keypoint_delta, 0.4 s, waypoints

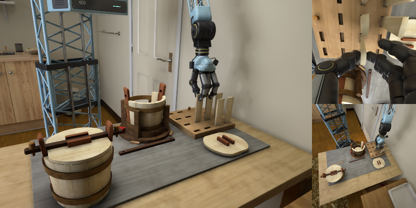R 215 291 969, 4 100 -6, 51 -7 -86, 7, tips 0 -18 176, 30 37 178, 0 13 177, -30 36 178. Base. Camera 471, 1 34 94, 100 -3 0

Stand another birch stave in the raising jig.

R492405497496499496501501519t500508497i500500501m500489495r500501500 B500500500
